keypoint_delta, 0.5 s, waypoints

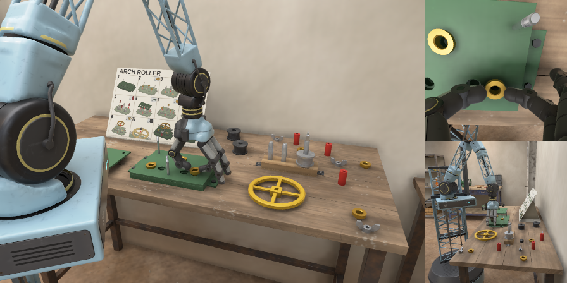R -59 472 855, 1 100 -2, 94 -2 -33, 25, tips 0 -27 158, 30 95 176, 0 22 161, -30 95 176. Base. Camera 510, 0 40 92, 100 1 0

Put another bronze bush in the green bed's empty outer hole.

R500507500504499499496500502t500499500i500500500m500501500r500500500 B500500500
